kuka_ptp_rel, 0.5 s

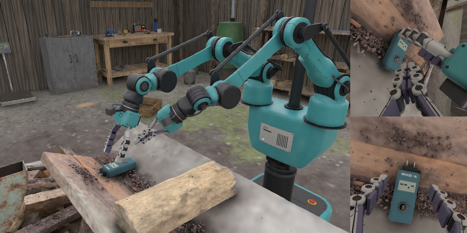R joints -2 66 104 0 62 3, 891 -148 825, 46 1 -89, 0 -100 -1, 77. L joints -14 51 126 29 44 50, 807 -109 863, 61 -50 -61, 44 -43 79, 0. Torso joints 45. Camera 1217 619 1285, -57 -73 -37, -79 62 -1

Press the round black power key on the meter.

R: PTP_REL {A1 0.29, A2 8.03, A3 -2.29, A4 0.82, A5 0.57, A6 -0.85}
L: PTP_REL {A1 -1.50, A2 7.44, A3 -0.98, A4 -0.77, A5 0.23, A6 0.50}
L: GRIP(0.3)
